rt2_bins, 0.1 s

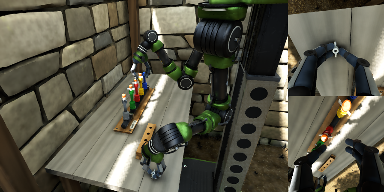R 462 -96 1028, 0 0 -100, -74 -67 0, 48, tips 0 -33 146, 12 32 147, -12 32 147. L 269 399 817, 0 0 -100, 98 -18 0, 11, tips 0 15 146, 12 -12 147, -12 -14 147. Base. Camera 133 889 1476, 27 -83 -50, -96 -28 -5

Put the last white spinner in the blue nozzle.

0 119 115 118 128 128 122 158 128 128 128 128 128 128 128 128 128 128 128 128 128 128 128 244 128 131 127 128 125 127 128 129 128 128 128 128
